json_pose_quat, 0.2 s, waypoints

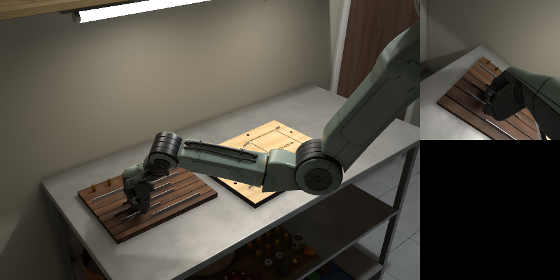R 580 400 46, 0 0 -100, 100 6 0, 11, tips 20 41 148, 31 72 150, 8 70 150, -13 49 80. Camera -299 771 798, 71 -49 -50, -57 -82 -1
{"arm": {"position": [0.580, 0.400, 0.046], "rotation": [0.001, 0.685, 0.729, 0.002], "gripper": 0.011, "thumb": [0.020, 0.041, 0.148], "index": [0.031, 0.072, 0.150], "middle": [0.008, 0.070, 0.150], "ring": [-0.013, 0.049, 0.080]}}

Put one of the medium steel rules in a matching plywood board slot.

{"arm": {"position": [0.580, 0.400, 0.035], "rotation": [0.001, 0.682, 0.731, 0.002], "gripper": 0.004, "thumb": [0.020, 0.045, 0.148], "index": [0.031, 0.068, 0.150], "middle": [0.008, 0.065, 0.149]}}
